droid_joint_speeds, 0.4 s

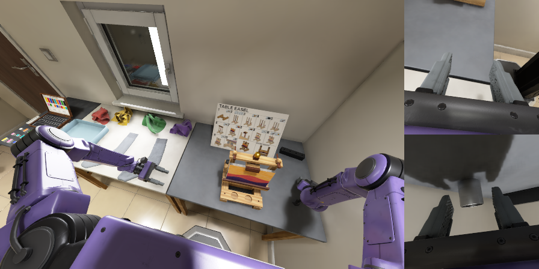R joints 97 23 -7 90 -11 50 -9, 530 -487 34, 67 -37 -64, 49 87 0, 60. L joints 97 57 13 90 42 -68 40, 360 286 77, 2 -89 -45, -100 -2 0, 58. Torso joints 817. Base. Camera 125 18 788, 63 15 -77, 23 -97 0

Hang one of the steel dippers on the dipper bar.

[0.00, 0.00, 0.00, 0.00, 0.00, 0.00, 0.00, 0.91, 0.00, 0.00, 0.00, 0.00, 0.00, 0.00, 0.00, 0.38, 0.000, 0.000, 0.000, 0.000]
